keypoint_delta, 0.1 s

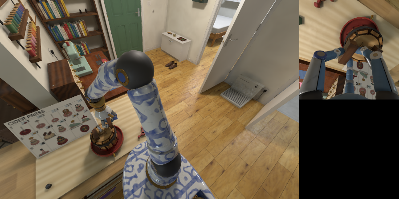R -260 625 357, -1 100 0, -87 -1 -50, 31, tips 0 -22 145, 20 14 148, -19 14 148. Base. Camera 856, 0 75 66, 100 0 0

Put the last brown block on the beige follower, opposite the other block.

R488511489486500494514501506t500508496i502496500m499495499 B500500500
